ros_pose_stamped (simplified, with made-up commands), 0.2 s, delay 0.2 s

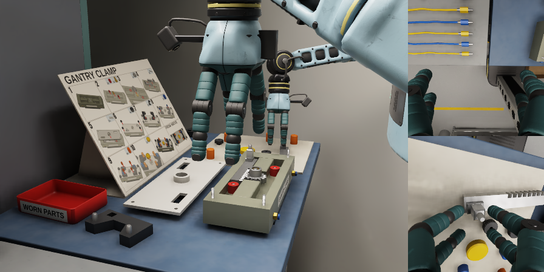R 388 -330 40, -4 24 -97, -17 96 24, 30, tips 19 -23 131, 19 23 131, -19 23 131, -19 -23 131. L 329 365 238, 0 0 -100, 0 -100 0, 112, tips 19 66 131, 19 -66 131, -19 -66 131, -19 66 131. Base. Camera 200 834 370, 32 -91 -26, -94 -33 0
right_pose: {position: {x: 0.3881, y: -0.3305, z: 0.0399}, orientation: {x: 0.085, y: -0.989, z: -0.121, w: 0.011}}
right_gripper: {position: 0.0297}
right_thumb: {thumb_x: 0.0191, thumb_y: -0.0229, thumb_z: 0.1311}
right_index: {index_x: 0.0186, index_y: 0.0230, index_z: 0.1309}
right_middle: {middle_x: -0.0186, middle_y: 0.0230, middle_z: 0.1308}
right_ring: {ring_x: -0.0186, ring_y: -0.0233, ring_z: 0.1308}
left_pose: {position: {x: 0.3294, y: 0.3647, z: 0.2383}, orientation: {x: 1.000, y: 0.000, z: -0.001, w: 0.000}}
left_gripper: {position: 0.1117}
left_thumb: {thumb_x: 0.0186, thumb_y: 0.0661, thumb_z: 0.1310}
left_index: {index_x: 0.0186, index_y: -0.0661, index_z: 0.1310}
left_middle: {middle_x: -0.0186, middle_y: -0.0661, middle_z: 0.1310}
left_ring: {ring_x: -0.0186, ring_y: 0.0661, ring_z: 0.1310}
base: {forward: 0.0000, left: 0.0000, turn_left: 0.000}

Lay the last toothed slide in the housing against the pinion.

right_pose: {position: {x: 0.3880, y: -0.3307, z: 0.0396}, orientation: {x: 0.085, y: -0.989, z: -0.121, w: 0.010}}
right_gripper: {position: 0.0154}
right_thumb: {thumb_x: 0.0191, thumb_y: -0.0145, thumb_z: 0.1311}
right_index: {index_x: 0.0186, index_y: 0.0150, index_z: 0.1309}
right_middle: {middle_x: -0.0186, middle_y: 0.0166, middle_z: 0.1308}
right_ring: {ring_x: -0.0186, ring_y: -0.0170, ring_z: 0.1308}
left_pose: {position: {x: 0.3293, y: 0.3646, z: 0.2383}, orientation: {x: 1.000, y: 0.000, z: 0.000, w: 0.000}}
